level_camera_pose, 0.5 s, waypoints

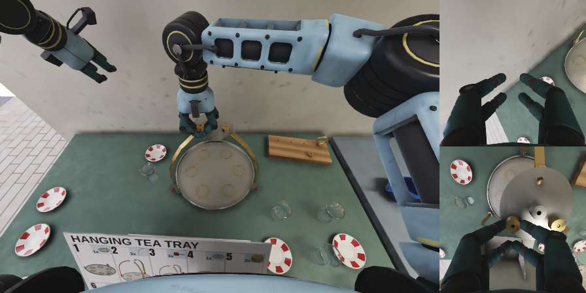R -54 329 312, 0 100 -1, 100 0 6, 17, tips 19 -17 130, 19 17 130, -19 5 126, -19 -6 127. L -326 224 450, 0 77 64, 71 45 -54, 21, tips 19 18 131, 19 -18 131, -19 -18 131, -19 18 131. Base. Head 0 52. Camera 633, 0 79 61, 100 0 0
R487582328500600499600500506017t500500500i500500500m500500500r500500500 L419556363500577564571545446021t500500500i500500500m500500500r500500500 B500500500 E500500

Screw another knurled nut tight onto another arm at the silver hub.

R486583328500600499600500506003t500514495i500477490m500490495r500511494 Li500499500m500499500
